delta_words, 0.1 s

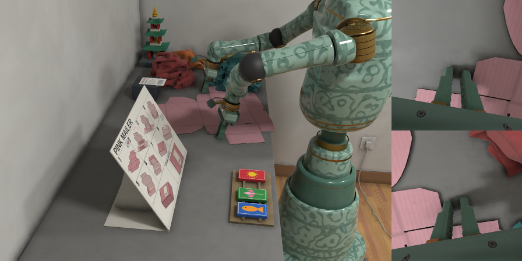R 51 845 1837, -27 96 -3, -14 0 99, 13. L 108 845 1418, -27 96 -4, -13 0 99, 14. Base. Camera 1659, 1 50 86, 100 -2 0

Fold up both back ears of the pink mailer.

R right 4 down 1 near 8 tipright 1 open 1 L right 1 down 1 away 9 tipaway 0 open 1 B500500500
